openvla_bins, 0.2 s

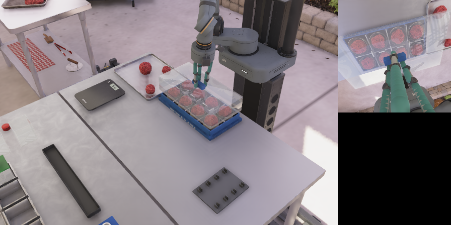R 140 -137 1551, -1 70 71, -93 -28 26, 33. Base. Camera 1092, -5 -75 -66

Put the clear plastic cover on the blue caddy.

128 131 131 128 128 128 48 128 128 128
